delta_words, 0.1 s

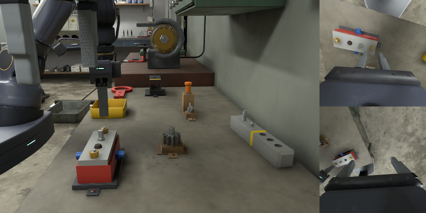R -113 40 316, 0 100 0, -26 0 -97, 110. L -138 188 619, -1 100 1, -19 -1 98, 34. Camera 313, 0 28 96, 100 1 0

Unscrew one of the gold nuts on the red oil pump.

R right 0 L left 2 down 19 near 2 cw 8
